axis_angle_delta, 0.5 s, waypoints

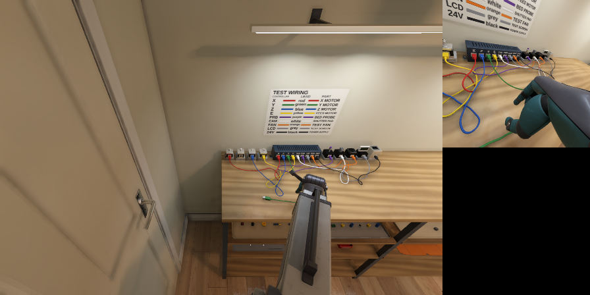R 510 -411 931, 27 12 -96, 40 -92 0, 14, tips 15 25 123, 15 70 123, 6 37 87, -9 32 78, -18 32 70. Base. Camera 35 144 1704, 74 -23 -64, -30 -95 0

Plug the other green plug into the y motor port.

position: 2.3 11.2 -2.6; rotation: 0.23 -0.28 0.93 36.7; gripper: 1.3; index: 0.0 0.0 0.0; middle: 0.0 0.0 -0.1; ring: 0.0 0.0 -0.1; little: 0.0 0.0 0.1
